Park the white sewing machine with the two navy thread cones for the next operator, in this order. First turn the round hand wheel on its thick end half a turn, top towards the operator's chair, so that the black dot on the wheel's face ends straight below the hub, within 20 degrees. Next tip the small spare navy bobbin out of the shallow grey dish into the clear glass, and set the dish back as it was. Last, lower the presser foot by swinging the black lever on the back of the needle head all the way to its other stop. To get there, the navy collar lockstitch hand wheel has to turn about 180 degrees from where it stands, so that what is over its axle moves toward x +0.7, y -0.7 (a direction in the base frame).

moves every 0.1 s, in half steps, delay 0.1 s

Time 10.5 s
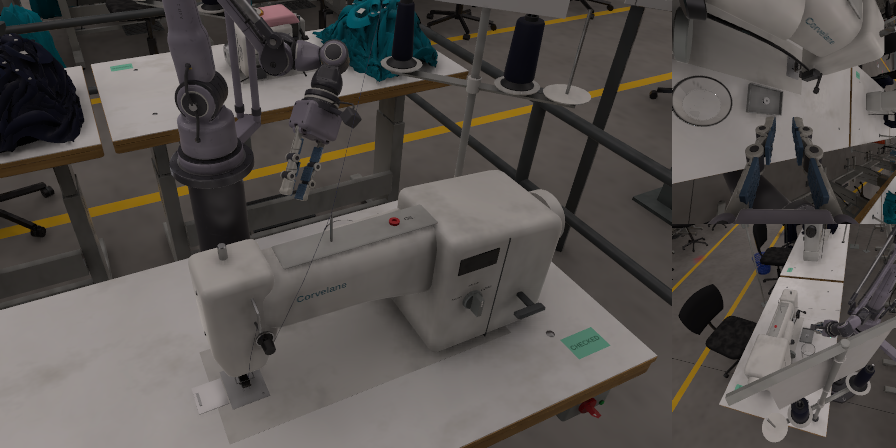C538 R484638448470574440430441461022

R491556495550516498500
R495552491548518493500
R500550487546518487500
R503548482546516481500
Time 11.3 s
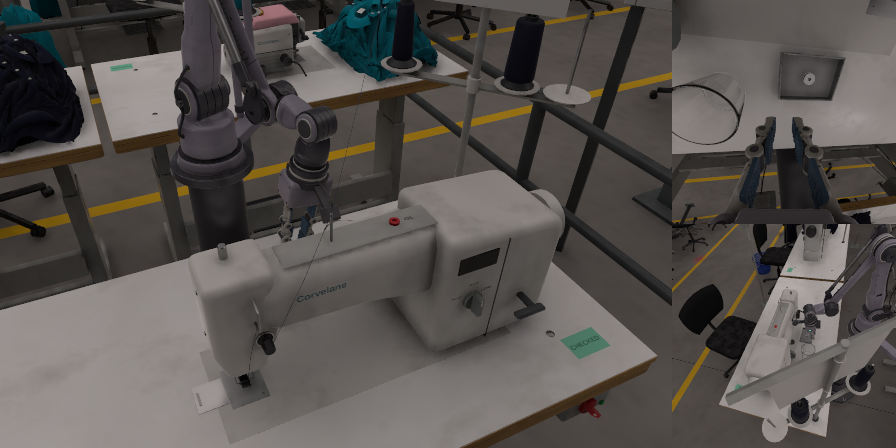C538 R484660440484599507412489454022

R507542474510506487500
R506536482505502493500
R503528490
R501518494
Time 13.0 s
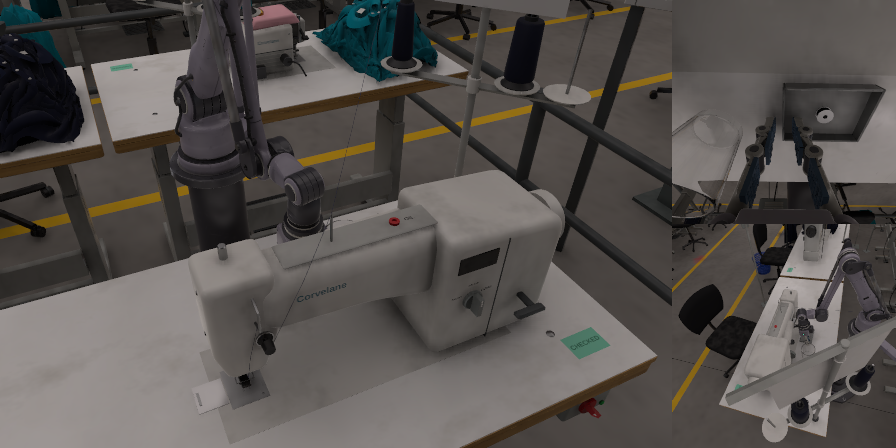C538 R486678434493599515409500459022

hold
hold
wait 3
R500492500
R498482501
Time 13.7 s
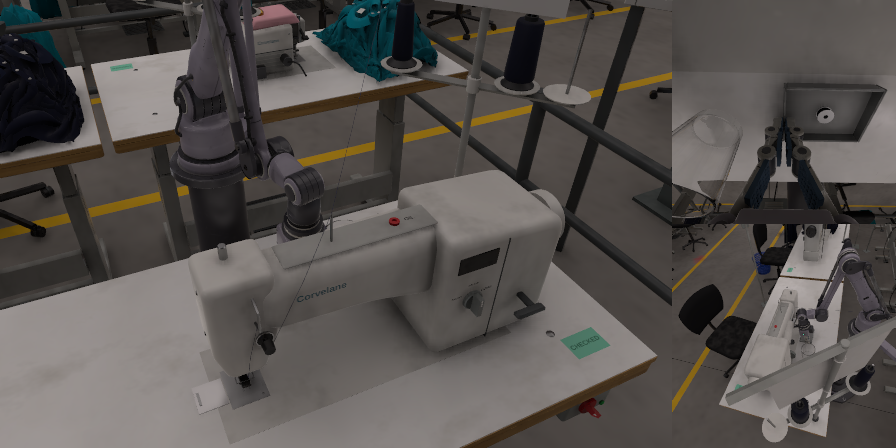C538 R486678434493599515409500459002

R493468508
R488456520501502502500
R475450543504504502500
R464452564505506503500
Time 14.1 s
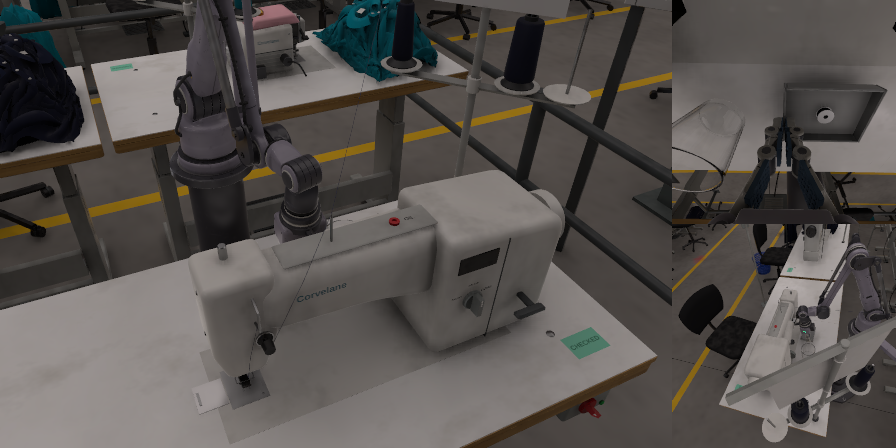C538 R485672436493599515409500459002

R451458580507510505500
R446464587508512507500
R446468592509514508500
R456466586509514511500
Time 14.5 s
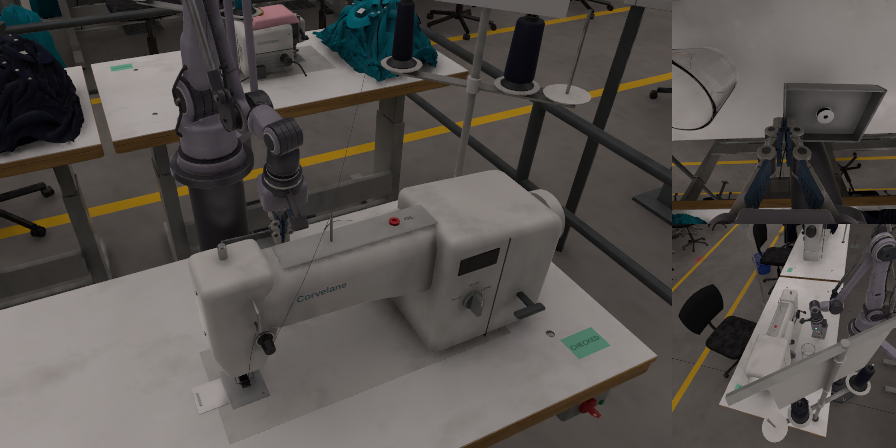C538 R475662452491598520406499465002

R496452549506518511500
R537436511506520511500
R565432479503516507500
R577434459499510506500
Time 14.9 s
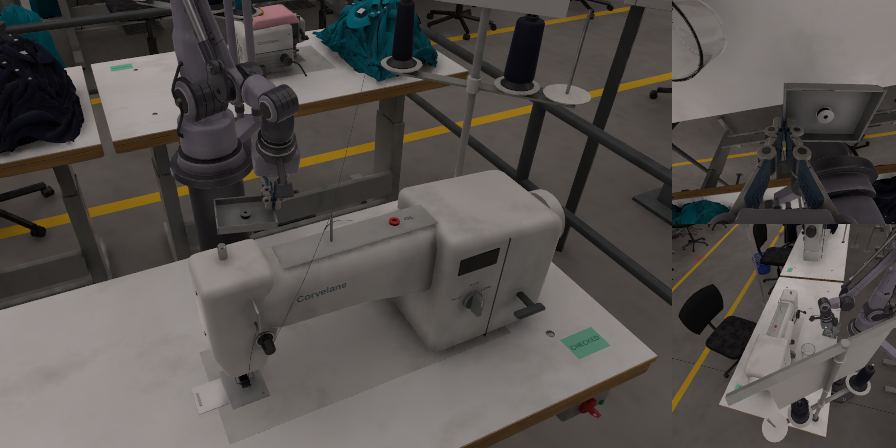C538 R474652463487596526403493477002

R583436454498508504500
R583438454498508501500
R584438458497508500500
R584436461497508500500
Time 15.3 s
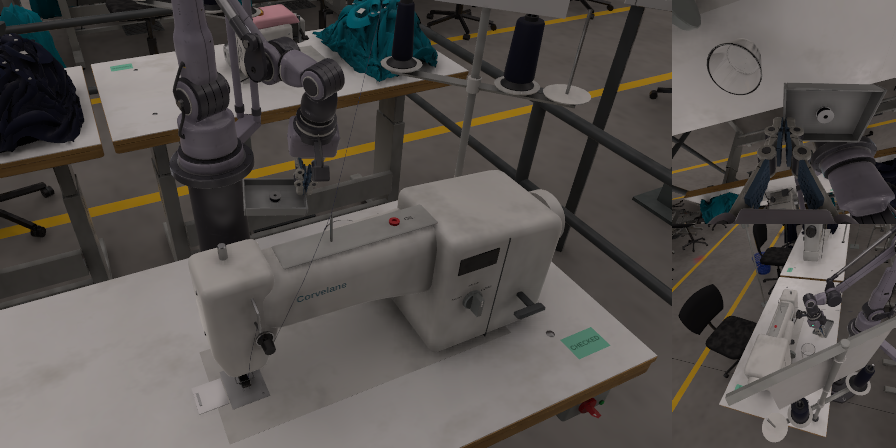C538 R490638455485595526402489484002

R582436465498508501500
R582436468498508501500
R583436469497510500500
R586438473499512498500
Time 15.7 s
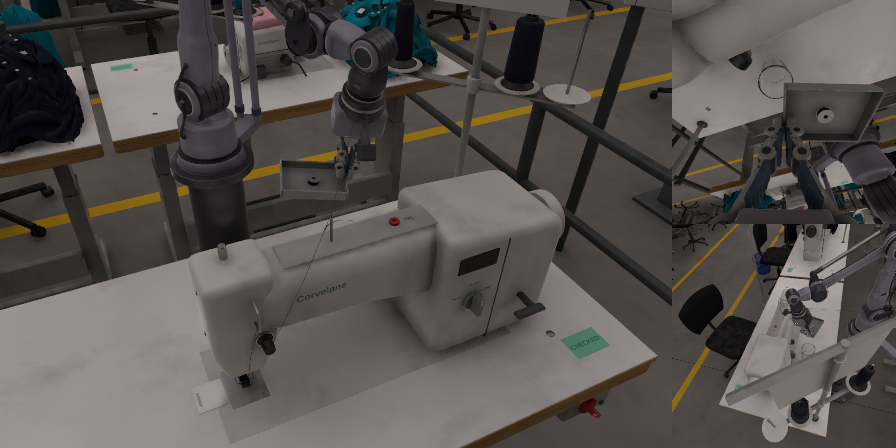C538 R508624447485596526401488490002

R588442473499516498500
R593448472500518500500
R597462468500524500500
R599476464499530498500
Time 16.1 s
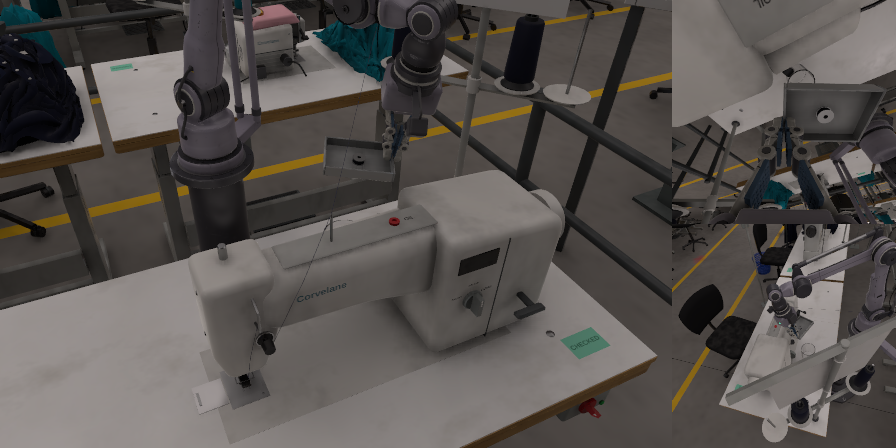C538 R527611440488596526401488501002

R600492461496534498500
R602506457493538498500
R602516457489540499500
R600520461483540498500
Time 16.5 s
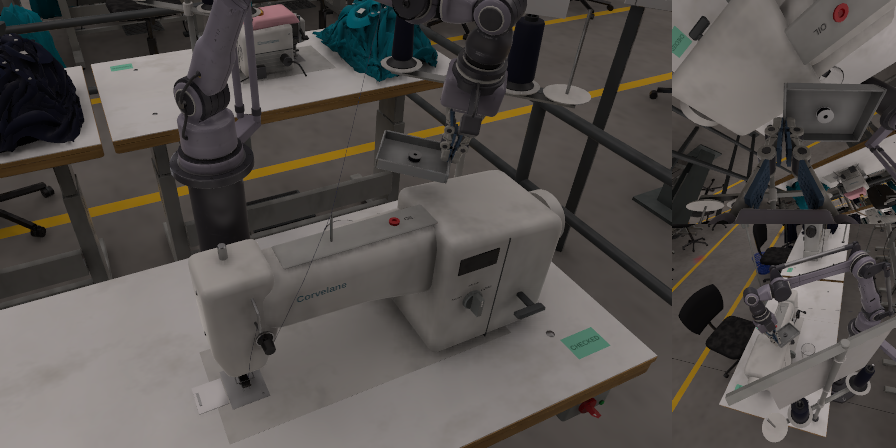C538 R549608432495596526404488526002

R587524471483536498500
R572526478485530497500
R553528483488522497500
R535528490490516497500
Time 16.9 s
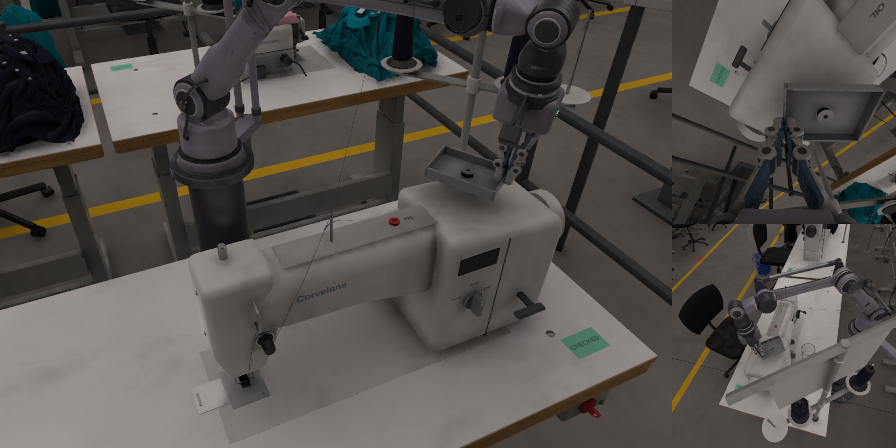C538 R567613425501599516414493551002

R519524495
R509518498496504498500
hold
R498502501500500500500
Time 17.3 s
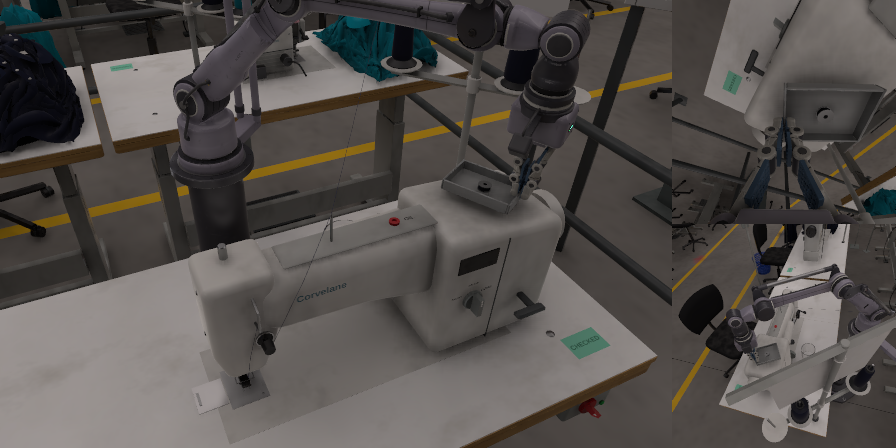C538 R572618424503599511418497558002

hold
hold
R500500500
R500504500
R499508498
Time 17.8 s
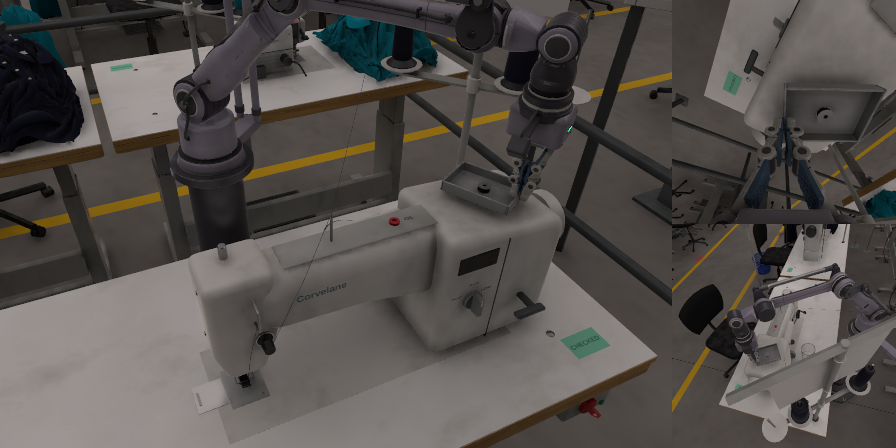C538 R572618424503599510418497558002

R499510498
R499508498
R500508500
R500508500
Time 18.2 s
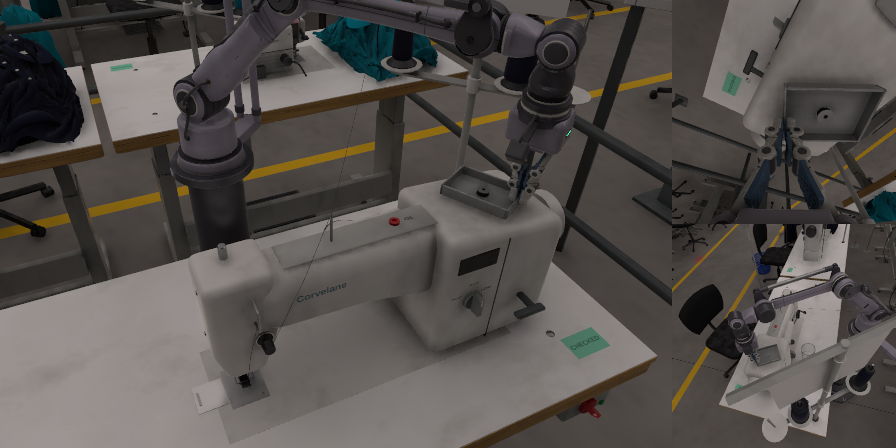C538 R572620424503599511418497558002

R500510500
R500500500
hold
hold
hold
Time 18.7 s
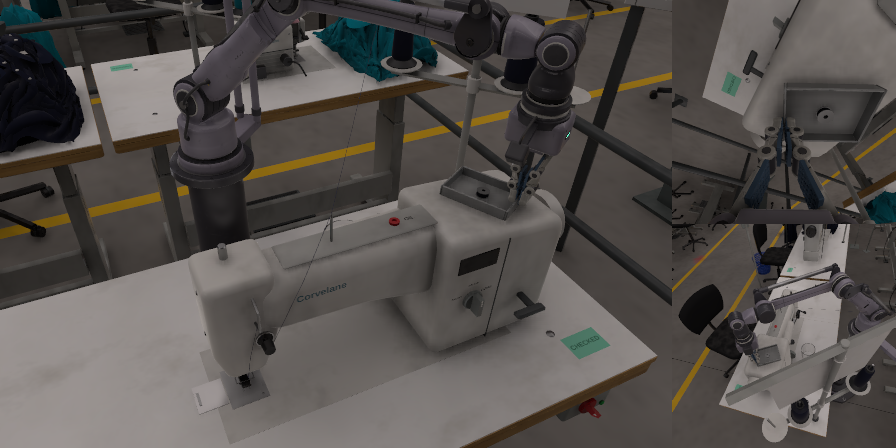C538 R572621424503599510418497558002

hold
hold
R500500500500500500515
hold
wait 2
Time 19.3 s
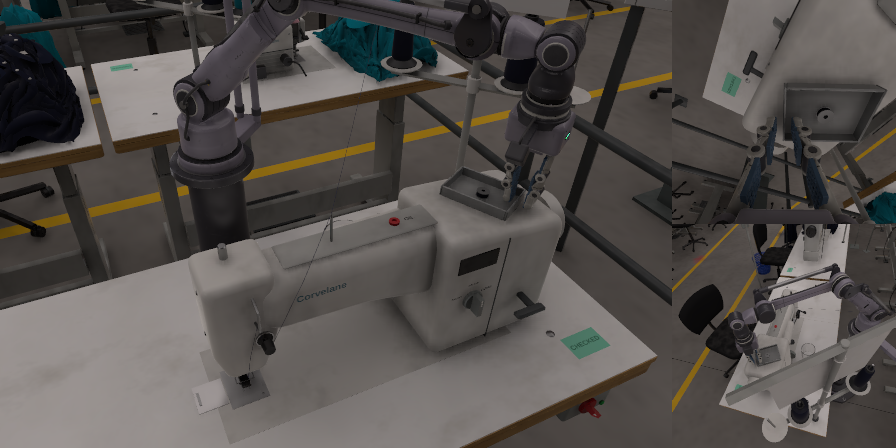C538 R572621424503599510418497558021

R500500500505500496500
R499498498518500488500
R496496495528502480500
R496496495531502478500
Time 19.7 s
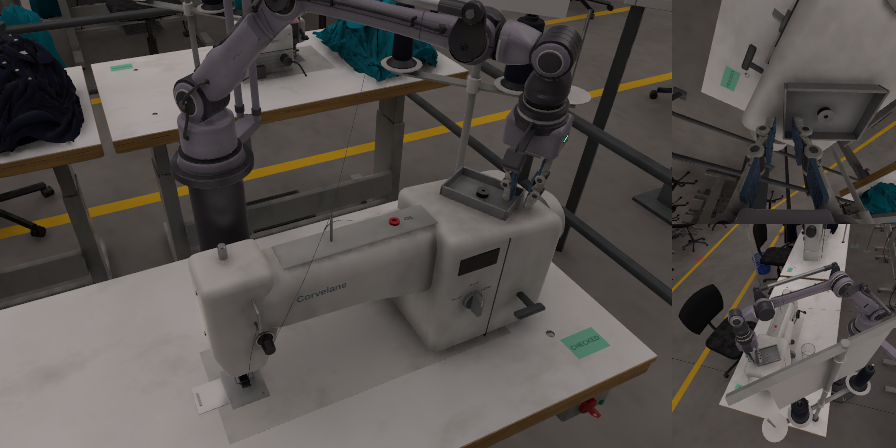C538 R572620423509598519418497558021

R498498497532500477500
R499500496534500478500
R498500494534502478500
R498500497532502477500
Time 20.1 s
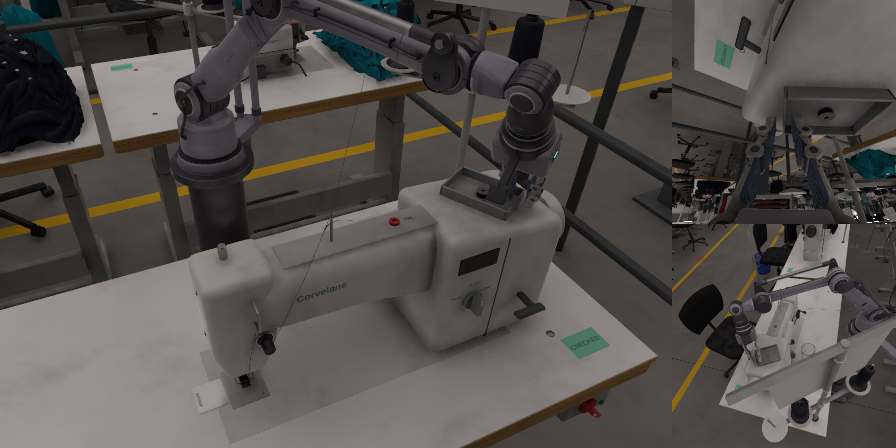C538 R572620423525588541418497557021

R498500497531502478500
R498502497532500479500
R498502497534500478500
R498502497532502477500
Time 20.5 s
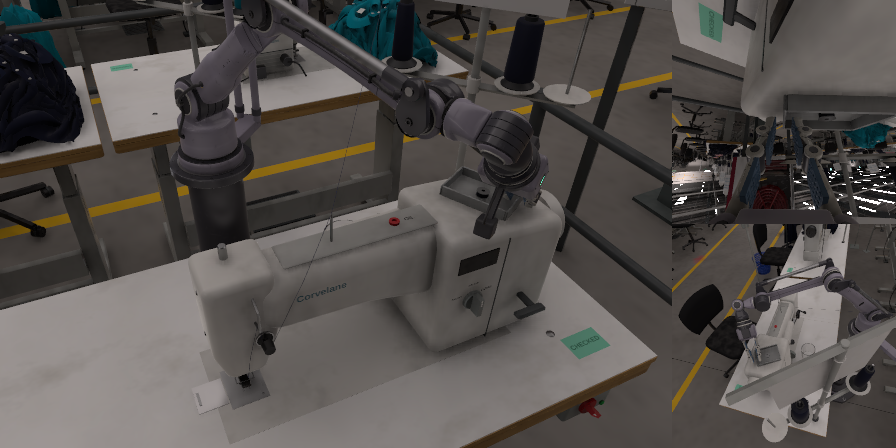C538 R571620422539570560418496558021

R499504498531502478500
R499504498532500479500
R498504497527500483500
R499502498515500490500
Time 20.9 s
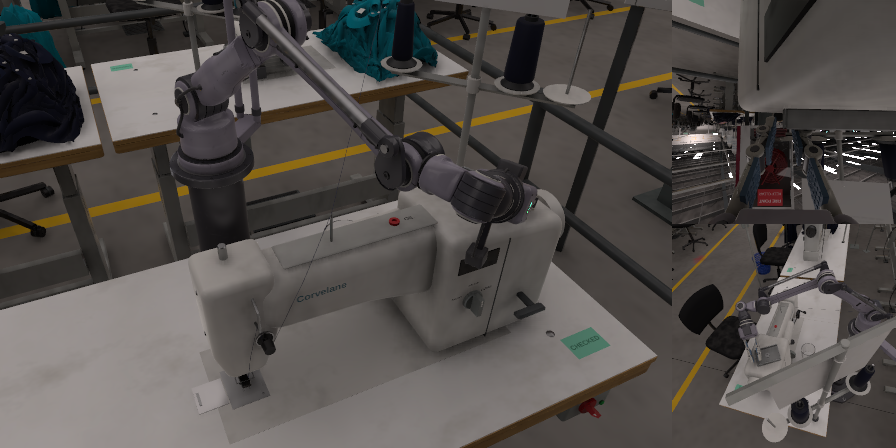C538 R571621422549547573418497558021

R500500500505500496500
hold
hold
R500500500500500500479
hold
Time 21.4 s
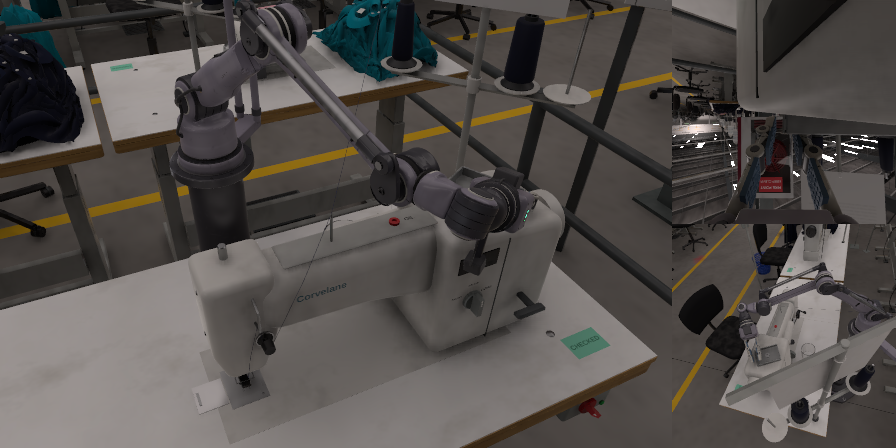C538 R571621422551543575418497558021

hold
hold
hold
hold
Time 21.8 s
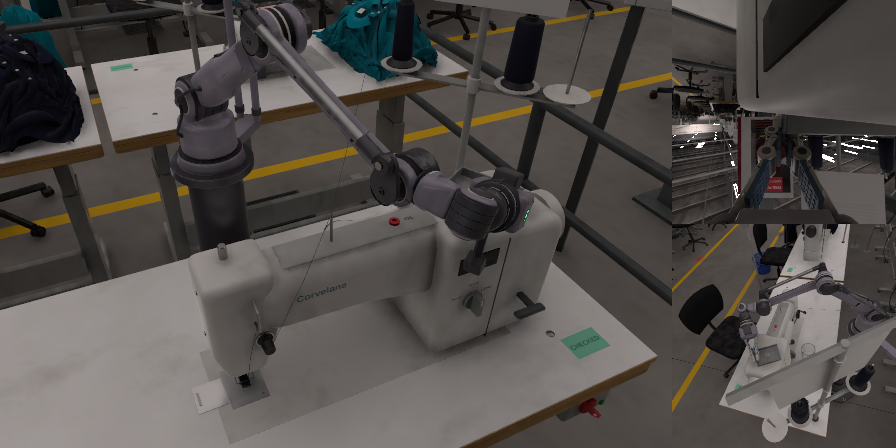C538 R571621422551543575418497557002

R500498500
R498490501498500501500
R495482507495498504500
R488472517489496509500
R477466529483492514500
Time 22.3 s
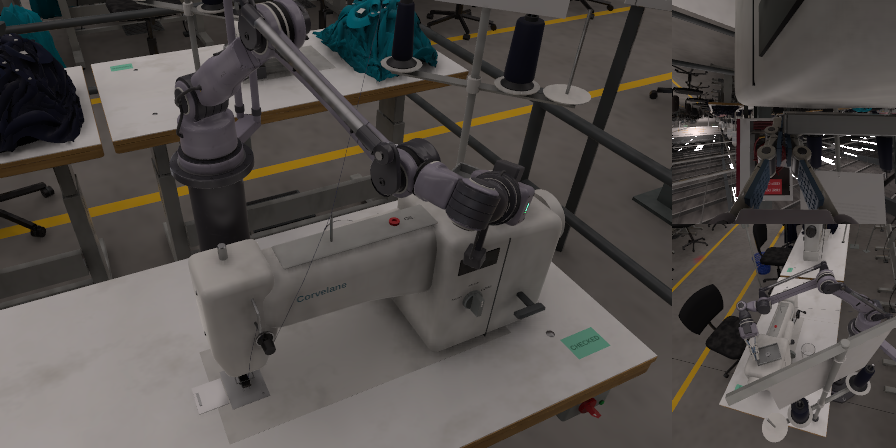C538 R570618423549546574418497557002

R460470542472490520500
R444474555465490520500
R435476562460490514500
R427480566458492508500
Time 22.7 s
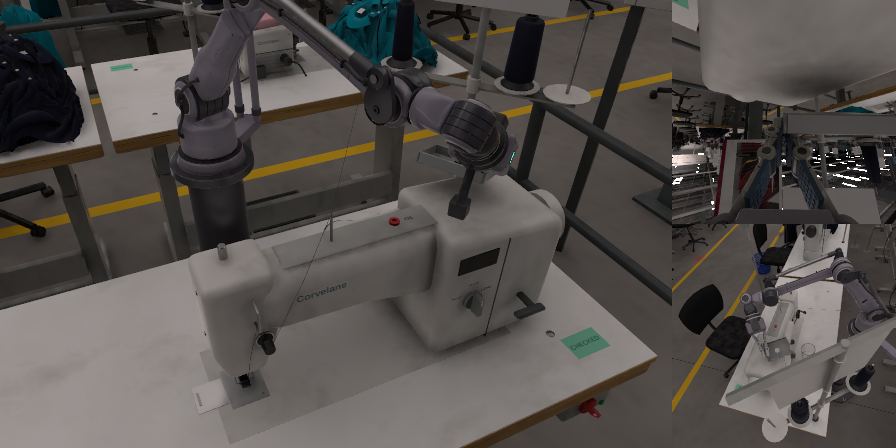C538 R560612432537567565415497552002

R426494567456496502500
R429512562454500501500
R436528548455500505500
R445538531455500511500
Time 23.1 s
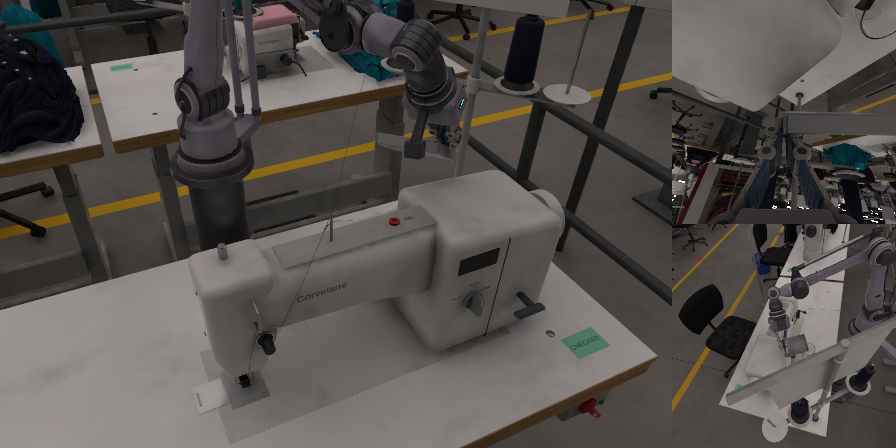C538 R545612446534585540413512549002

R456542515456502515500
R461540506456502515500
R463536499454500513500
R463532492455498511500
